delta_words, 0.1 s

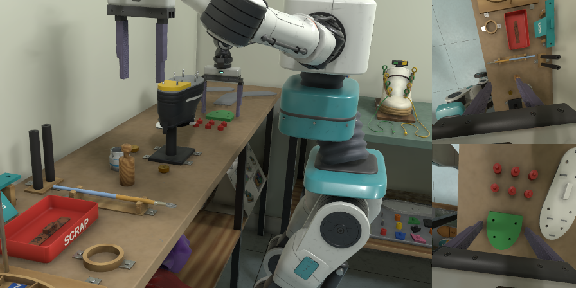R 37 461 1728, 0 100 0, -97 0 26, 120. L -147 193 997, 0 100 0, -96 0 28, 70. Base. Camera 485, 1 32 95, 100 -4 0

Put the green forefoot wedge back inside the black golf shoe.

R down 9 tipaway 0 close 26 L right 0
